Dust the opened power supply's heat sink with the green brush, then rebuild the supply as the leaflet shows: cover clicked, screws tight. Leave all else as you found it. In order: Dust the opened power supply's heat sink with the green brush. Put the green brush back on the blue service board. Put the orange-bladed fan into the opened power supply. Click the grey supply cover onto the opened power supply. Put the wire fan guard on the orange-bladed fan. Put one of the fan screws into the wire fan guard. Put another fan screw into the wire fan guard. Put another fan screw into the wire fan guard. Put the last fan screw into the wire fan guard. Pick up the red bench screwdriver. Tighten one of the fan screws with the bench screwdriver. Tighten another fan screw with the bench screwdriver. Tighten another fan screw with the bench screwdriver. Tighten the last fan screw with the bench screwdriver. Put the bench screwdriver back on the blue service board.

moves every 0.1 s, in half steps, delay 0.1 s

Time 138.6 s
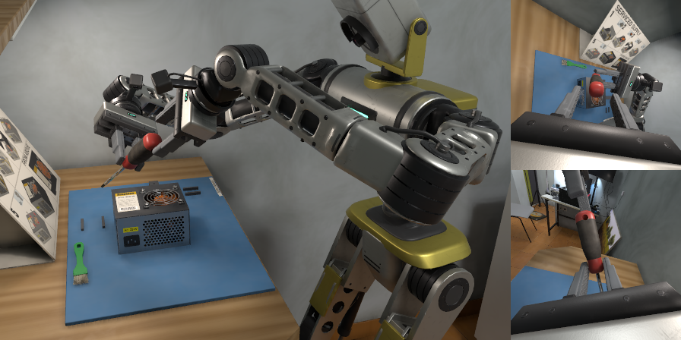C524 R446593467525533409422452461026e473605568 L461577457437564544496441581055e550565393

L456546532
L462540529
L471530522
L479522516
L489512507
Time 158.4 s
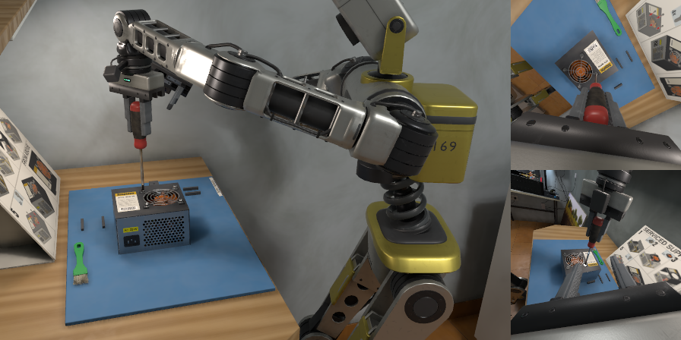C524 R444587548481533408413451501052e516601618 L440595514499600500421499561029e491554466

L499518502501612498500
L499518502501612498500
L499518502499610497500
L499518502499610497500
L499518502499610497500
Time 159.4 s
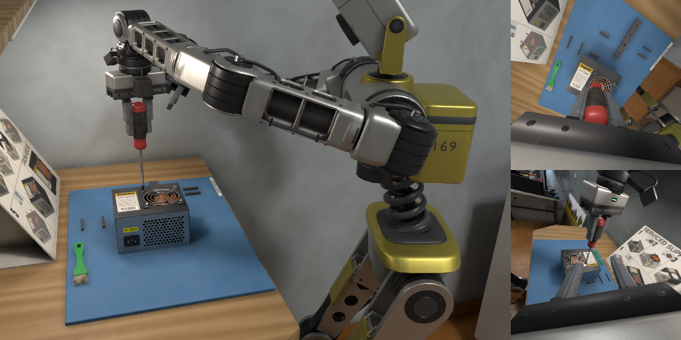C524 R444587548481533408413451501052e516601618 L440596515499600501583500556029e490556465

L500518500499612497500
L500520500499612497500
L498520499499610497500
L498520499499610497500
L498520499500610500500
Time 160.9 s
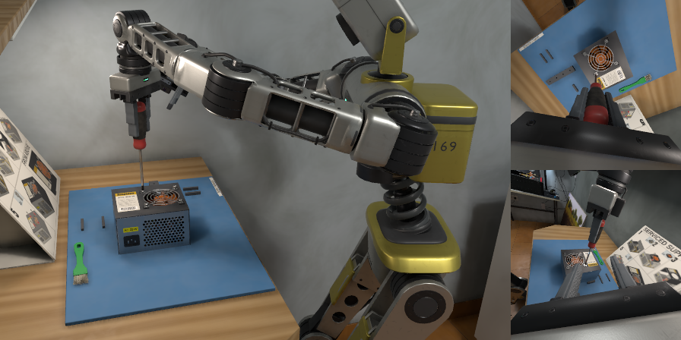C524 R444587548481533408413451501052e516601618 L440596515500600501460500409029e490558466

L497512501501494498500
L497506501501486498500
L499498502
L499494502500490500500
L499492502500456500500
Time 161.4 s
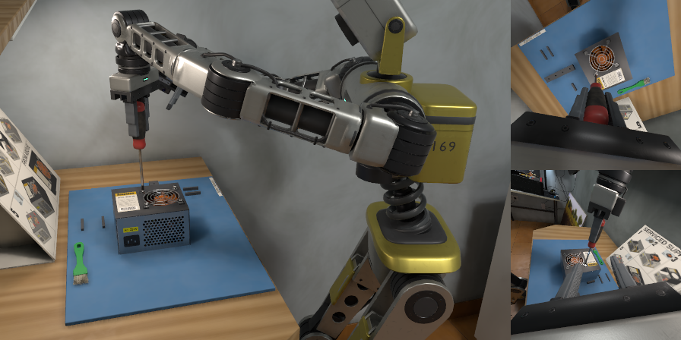C524 R443587548481533408413452501052e516601618 L440595515501600500466501406029e490558466

L499496502500418500500
L500500500500398500500
L498500499500394500500
L499500497500394500500
L500500500500394500500
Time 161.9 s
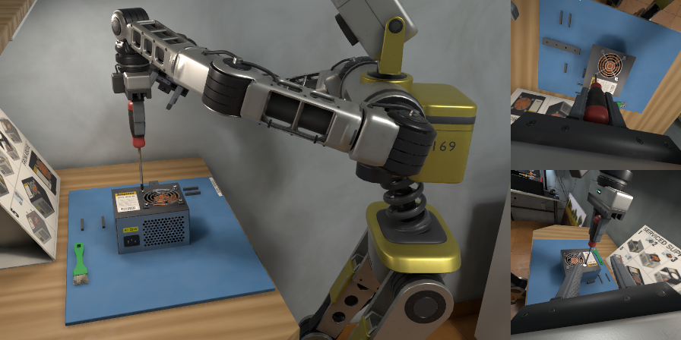C524 R443587548481533408413452501052e516601618 L439595515500600501544501410029e490557466

L500500500500394500500
L500500500501394498500
L500500500501394498500
L501500498498394499500
L500500500498394499500
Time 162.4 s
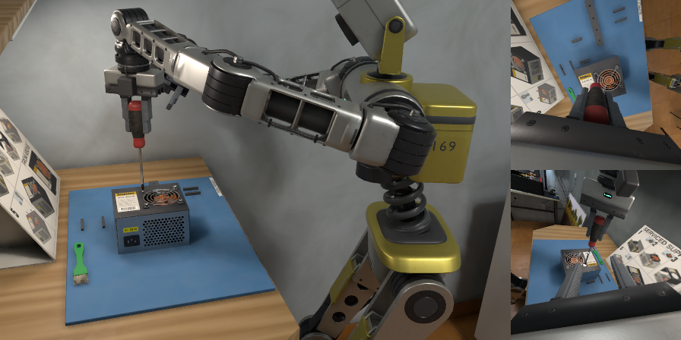C524 R443587548481533408413452501052e516601618 L439595515500600501599500486029e490557466

L500500500500394500500
L500498500500394500500
L501498498500394500500
L502500501498394499500
L500500500498392499500
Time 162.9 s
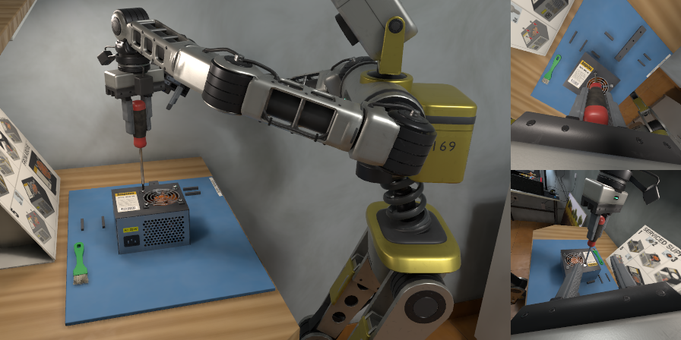C524 R443587548481533408413452501052e516601618 L440595515500600501567499574029e491556466

L500500500500392500500
L500500500500394500500
L500500500500394500500
L502500501500394500500
L502500501500394500500
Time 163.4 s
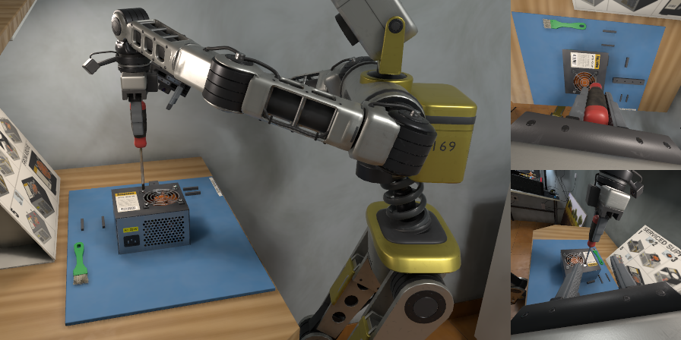C524 R443587548481533408413452501052e516601618 L440595515500600500475500597029e491556466

L500500500500394500500
L500500500498394499500e504490505
L500500500499402497500
L500508500500438500500
L500516500500476500500
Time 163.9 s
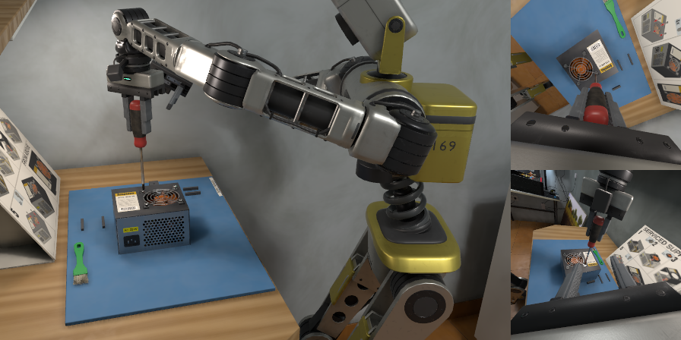C524 R443587548481533408413452501052e516601618 L440595515501600500408500539029e491554467

L500518500
hold
hold
L498520499500530500500
L498522499500558500500
L497524501499570497500
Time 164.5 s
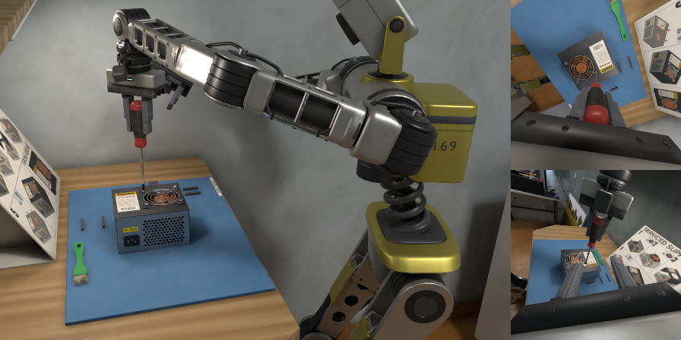C524 R444587548481533408413451501052e516601618 L440595515499600501409499541029e491554465

L497524501498570499500
L497524501498570499500
L497524501501570498500
L497524501499572497500
L497524501498572499500
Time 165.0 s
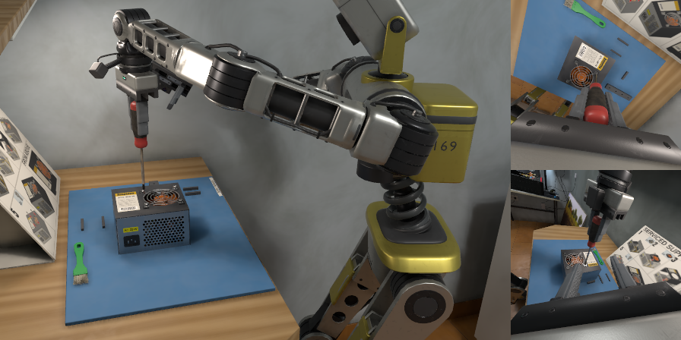C524 R444587548481533408413451501052e516601618 L440595514500600501444499583029e491555466

L499524502500572500500
L497526501501572498500
L497526501499572497500
L497526501498566499500
L497526501498544499500
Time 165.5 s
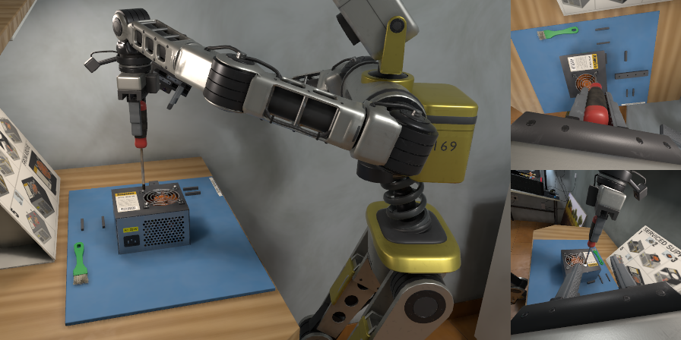C524 R444587548481533408413451501052e516601618 L440595514500600501504499600029e491555466

hold
hold
hold
L497526501498528499500
L497526501498556499500
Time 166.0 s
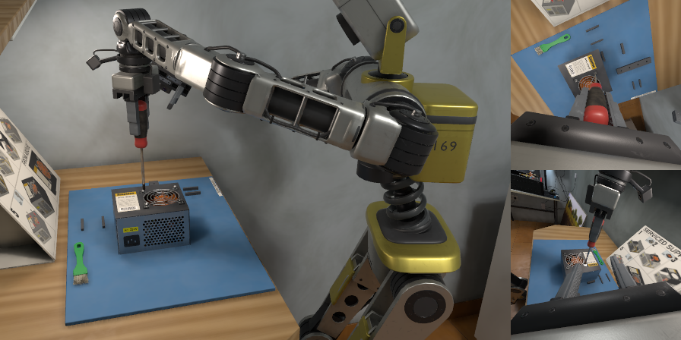C524 R444587548481533408413451501052e516601618 L440595515500600501528500596029e491556466

L497526501498568499500
L496526500499568497500
L496526500499568497500
L496526500498568499500
L497526501500568500500
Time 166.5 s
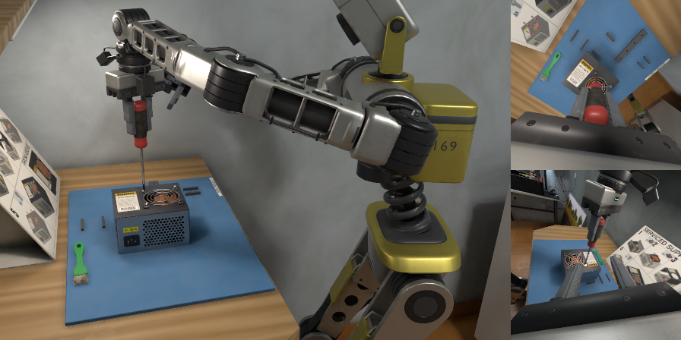C524 R444587548481533408413451501052e516601618 L440595515500600501574499567029e491556466

L497526498500568500500
L496526500498566499500
L496526500498566499500
L496526500497568501500
L496526500500564500500
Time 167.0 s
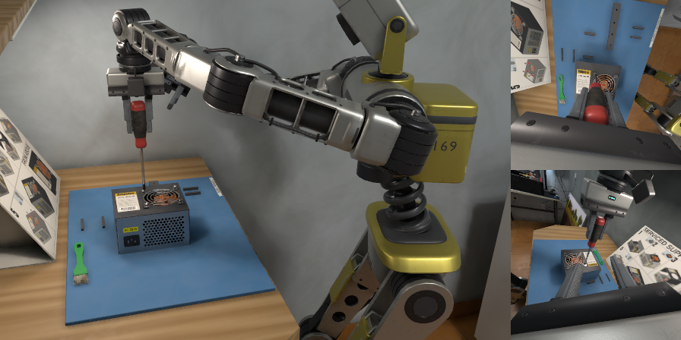C524 R444587548481533408413451501052e516601618 L440595515500600501599500514029e490557466

L494526499498540499500
L496526500498516499500
L496526500
hold
L496526500500506500500
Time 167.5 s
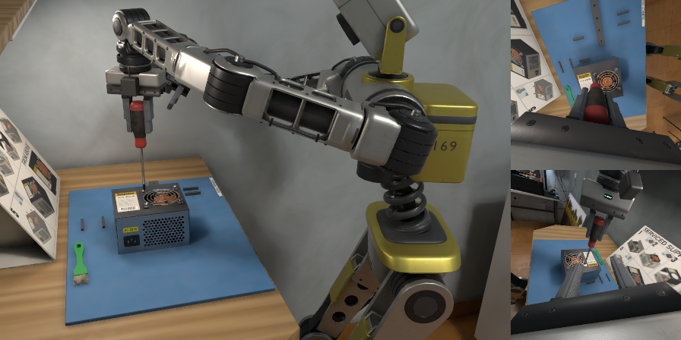C524 R444587548481533408413451501052e516601618 L440595515500600501599500485029e490557466

L496526500499528502500
L496526500498554499500
L494526499498566499500
L496526500500566500500
L496526500499566502500
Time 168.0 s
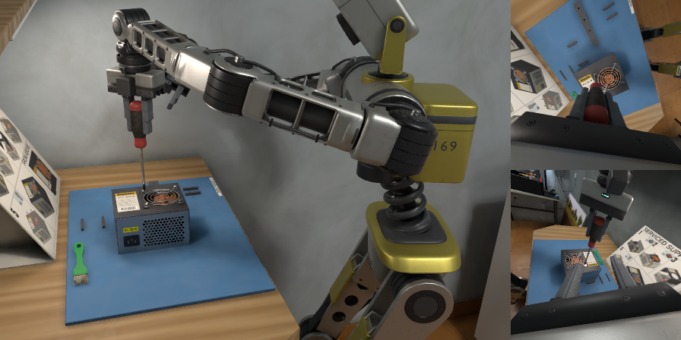C524 R444587548481533408413451501052e516601618 L440595515500600501590500455029e490557466

L496526500499568502500
L494526499500568500500
L494526499500568500500
L493526500499566502500
L495526501499566502500
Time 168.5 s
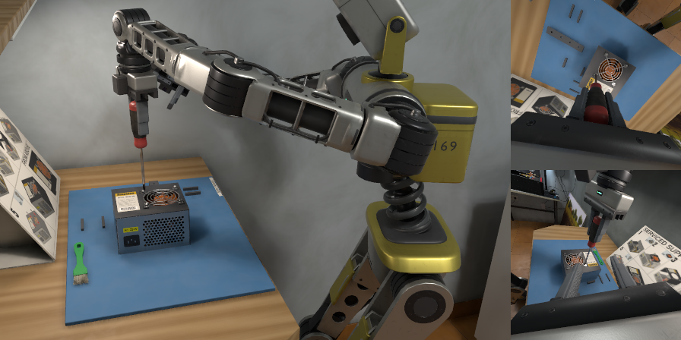C524 R444587548481533408413451501052e516601618 L440595515501600501549501413029e490557466

L495526501499568502500
L493526500500564500500
L493526500500540500500
L495526501499516502500
hold
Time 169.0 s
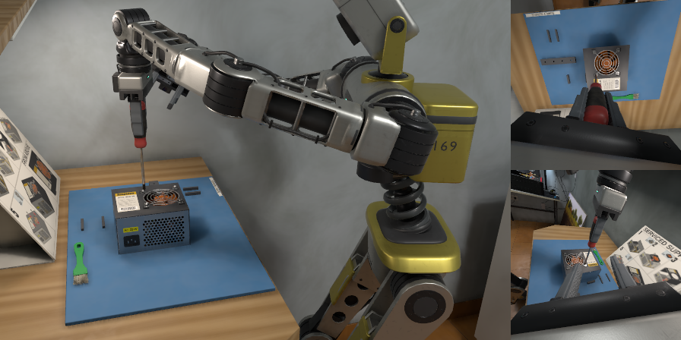C524 R444587548481533408413451501052e516601618 L440595515501600501499501400029e490558466

hold
L493518500500494500500
L493510500500488500500
L493504500500490500500
L496500500499488502500
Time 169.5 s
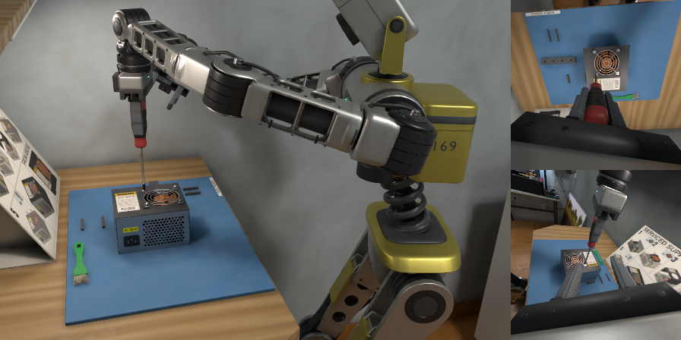C524 R443587548481533408413451501052e516601618 L440595515501600500503500400029e490558467

L498498499499456502500
L498496499500418500500
L500498500500398500500
L500500500500394500500
L500500500500394500500
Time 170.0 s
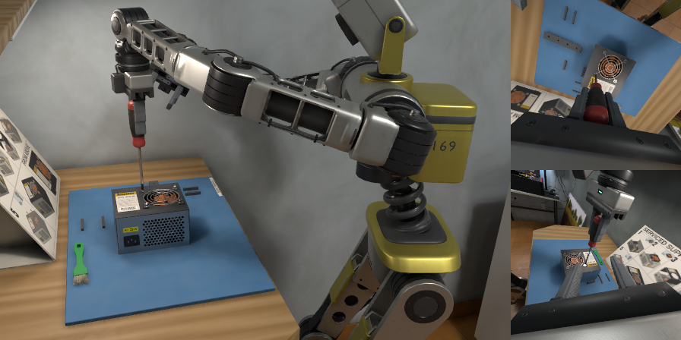C524 R443587548481533408413452501052e516601618 L439595515500600500553500415029e490557467

L500500500500394500500
L500500500500394500500
L500500500500394500500
L501500498500394500500
L501500498500394500500
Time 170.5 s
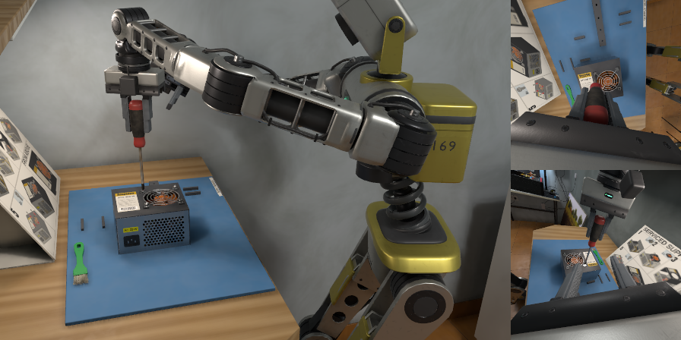C524 R443587548481533408413452501052e516601618 L439595515500600500599500487029e491556467

L500500500500394500500
L500500500500394500500
L500500500500394500500
L500500500498394499500
L500500500498394499500
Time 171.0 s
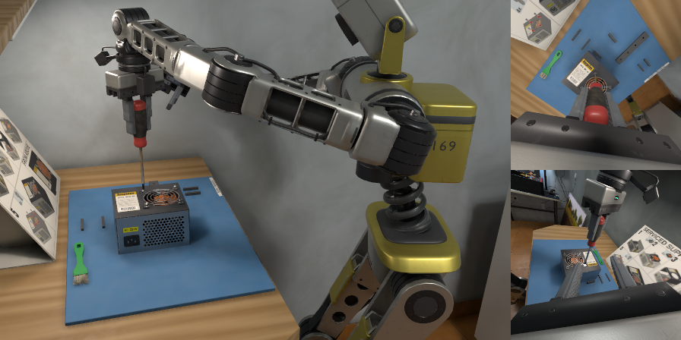C524 R443587548481533408413452501052e516601618 L440595515500600501559500581029e491556466

L502500501500394500500
L502500501500394500500
L500500500500394500500
L500500500500394500500
L500500500500394500500
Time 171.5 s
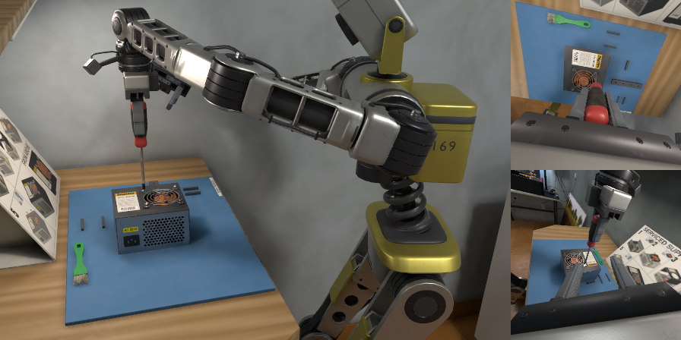C524 R443587548481533408413452501052e516601618 L440595515500600500465500594029e491555466

L500500500501394498500
L500500500501394498500
L500500500500394500500
L500500500498400499500e505492503
L502508501498436499500
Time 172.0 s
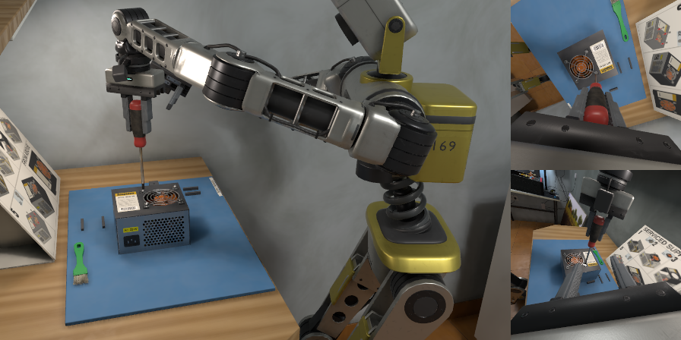C524 R443587548481533408413452501052e516601618 L440595515500600501403500524029e491554466

L502516501500476500500
L502516501
L499514502
hold
hold
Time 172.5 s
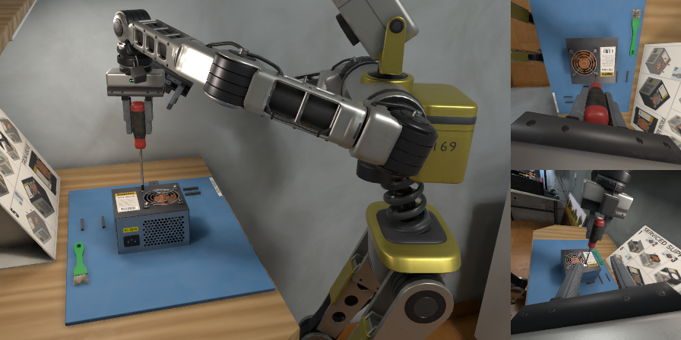C524 R443587548481533408413451501052e516601618 L440595514499600500400499495029e491554466

L501516503501530498500
L499518502501558498500
L499518502501570498500
L499520502501570498500
L499520502501570498500
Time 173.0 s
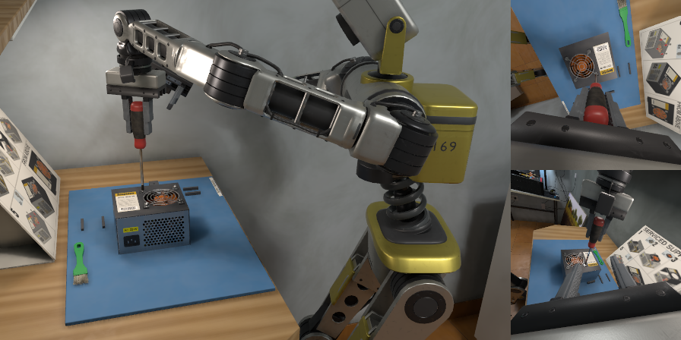C524 R444587548481533408413451501052e516601618 L440595515499600500402499520029e491554466

L499520502502572497500
L499520502502572497500
L501520503501570498500
L501520503499570497500
L498520503499572497500
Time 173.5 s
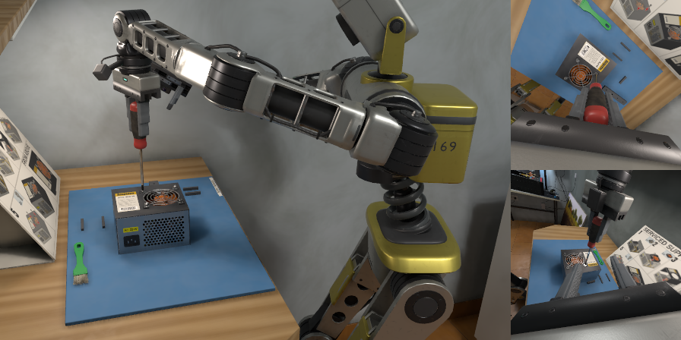C524 R444587548481533408413451501052e516601618 L440595514499600500437499578029e491555465

L499522502500572496500
L499522502502566497500
L502520501501542498500
L501520503501518498500
hold
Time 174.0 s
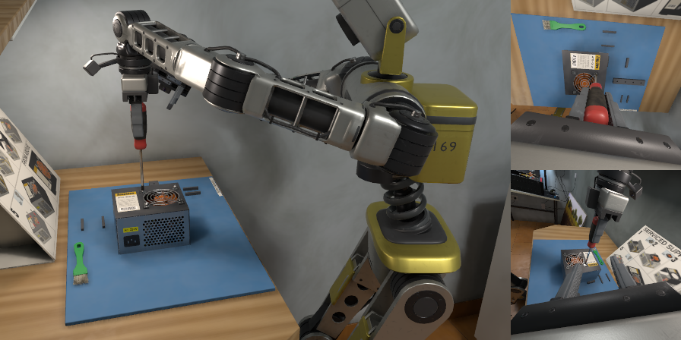C524 R444587548481533408413451501052e516601618 L440596514499600500487500599029e491556465

hold
L501520503499530497500
L501520503499558497500
L499520502499570497500
L499520502500570496500
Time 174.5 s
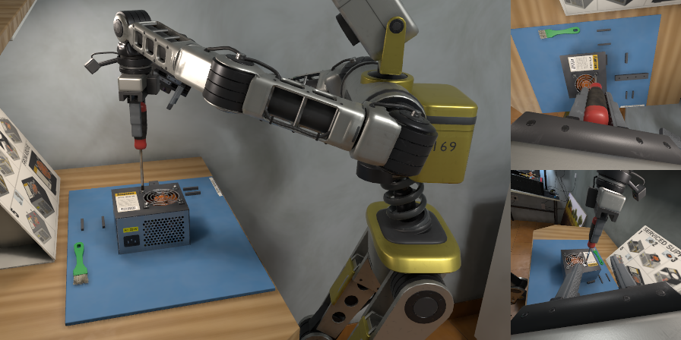C524 R444587548481533408413451501052e516601618 L440596515499600500506500600029e491556465

L499520502499570497500
L502520501499572497500
L502520501501572498500
L500520500499574497500
L499520502499574497500
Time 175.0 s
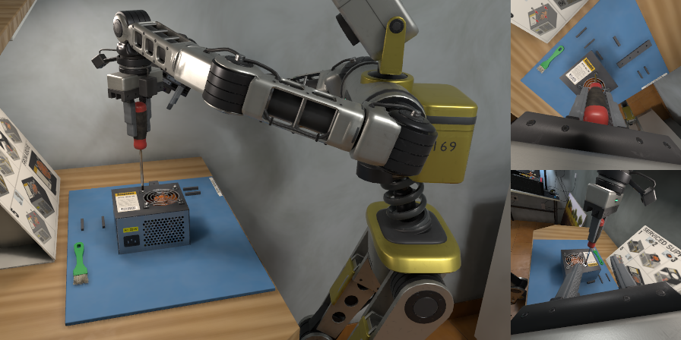C524 R444587548481533408413451501052e516601618 L440596515499600501560500580029e490556465

L499520502499574497500
L501520503499576497500
L502520501498574499500
L500520500498552499500
hold
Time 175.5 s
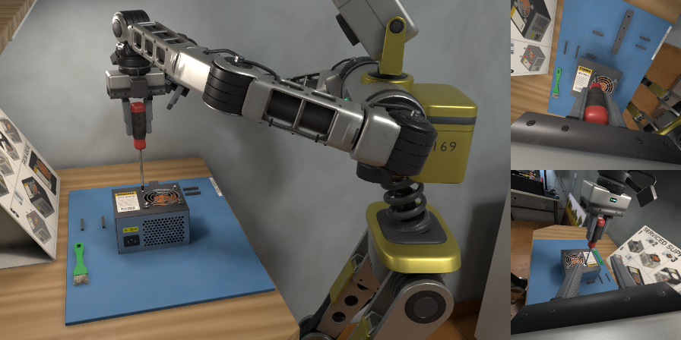C524 R444587548481533408413451501052e516601618 L439596515500600501592500540029e490557466

hold
hold
L499510502499500497500
L499500502499488497500
L502490501498488499500
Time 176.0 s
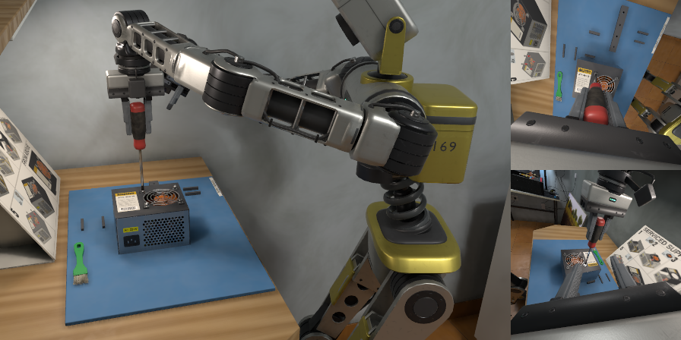C524 R443587548481533408413452501052e516601618 L439596515500600500595500531029e490557466

L502482501500490500500
L506476501500474500500
L508478502500452500500
L510480503500428500500
L510482503500410500500
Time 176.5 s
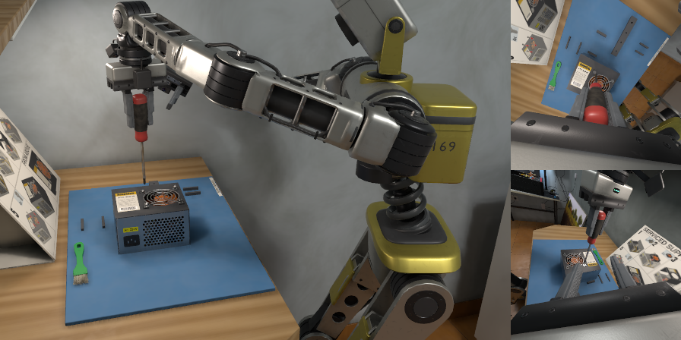C524 R443587548481533408413452501052e516601618 L441591515500600500582500557029e491555467

L518484506500404500500
L525488508500402500500
L532492509500402500500
L534494509498402499500
L532498509498402499500
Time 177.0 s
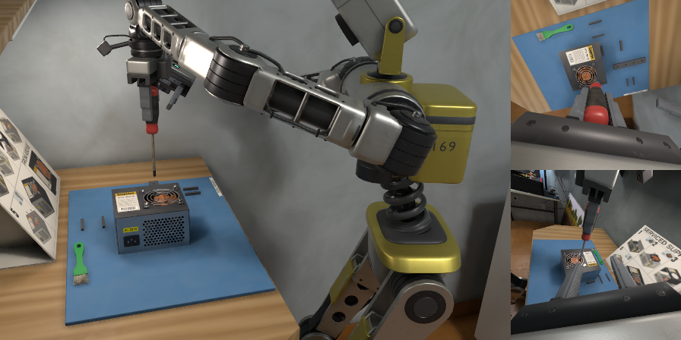C524 R443587548481533408413452501052e516601618 L447588517500600500507500600029e492552464

L529502510500402500500
L525508508500402500500e504488486
L524512507500402500500
L520512505500402500500
L518512506500402500500
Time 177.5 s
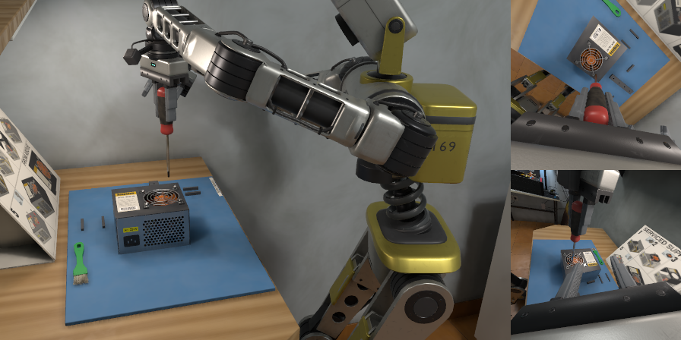C524 R443587548481533408413452501052e516601618 L454589520500600500426500567029e493549461

L511512504501400498500
L508512502500404500500
L504512500500422500500
L504512500500444500500
L502508501500470500500
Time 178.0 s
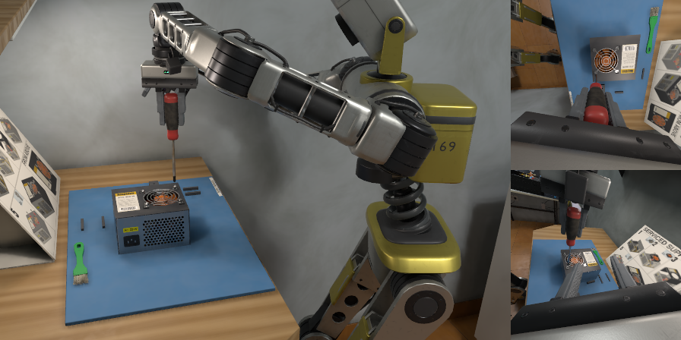C524 R443587548481533408413452501052e516601618 L456593520500600500400500493029e493547459

L502502501500490500500
hold
hold
L500500500500500500500
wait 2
L498500499
hold
L500504500
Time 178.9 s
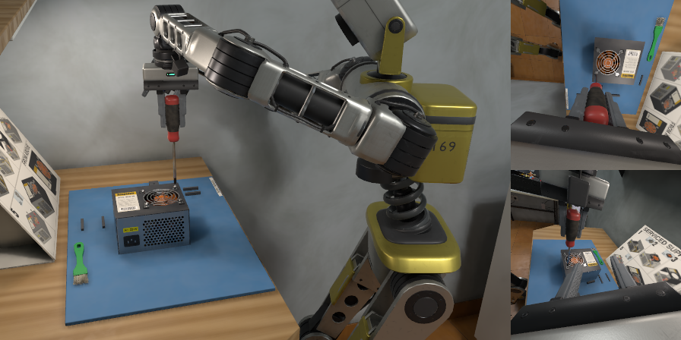C524 R443587548481533408413452501052e516601618 L457593520500600500401500484029e493547459

L500508500
L500510500
L500512500500506500500
L500510500502544501500
L500510500501586498500
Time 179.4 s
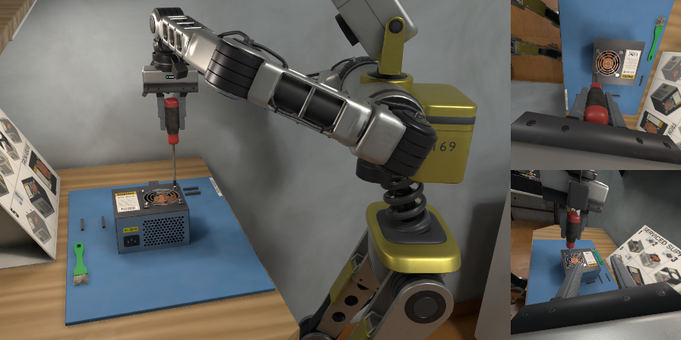C524 R443587548481533408413452501052e516601618 L457595520500600500401500484029e493548459

L499510502501606498500
L499508502501610498500
L500508500501610498500
L500508500501610498500
L500508500501610498500
